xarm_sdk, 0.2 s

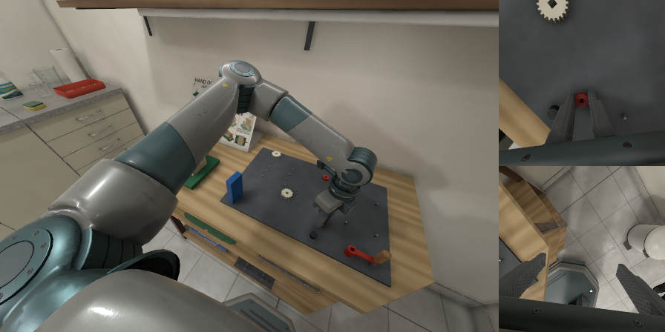R 405 -446 184, 0 0 -100, -69 -72 0, 128. L 479 -42 23, 0 0 -100, 87 -50 0, 23. Base. Head 29 44. Camera 127 37 546, 63 35 -70, 49 -87 0
right.set_servo_cartesian([405.1, -445.8, 184.1, -180.0, 0.2, -43.8])
right.set_gripper_position(850)
left.set_servo_cartesian([478.8, -42.2, 22.9, -179.7, 0.0, 60.1])
left.set_gripper_position(153)
base.move(0.0, 0.0, 0.0)
head.move(29.0, 44.1)

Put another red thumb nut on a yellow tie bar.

right.set_servo_cartesian([405.0, -445.6, 184.2, -180.0, 0.2, -43.8])
left.set_servo_cartesian([479.6, -32.3, 51.8, -179.7, 0.0, 60.1])
left.set_gripper_position(0)
base.move(-0.1, 0.1, 0.0)
